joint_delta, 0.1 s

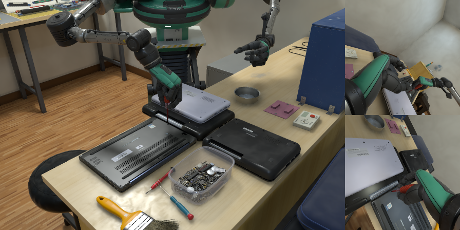R joints 71 44 -71 104 76 -64 -18, 490 -70 99, 3 -14 -99, 31 94 -12, 9, tips 16 33 124, 25 59 125, 6 56 125, -10 43 56, -22 42 51. L joints -66 59 31 138 41 22 95, 363 211 207, 37 -93 -2, -93 -36 -3, 42, tips 15 -18 124, 23 -75 126, 6 -75 125, -10 -40 66, -21 -39 60. Torso joints 228. Base. Camera 1373 -137 584, -85 8 -51, 11 99 -2

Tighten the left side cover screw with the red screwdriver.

R514450512395659416140491t502517494i498491497m500496498r500500500l500500500 L500500500499500500500501t500500500i500500500m500500500r500500500l500500500 B500500500
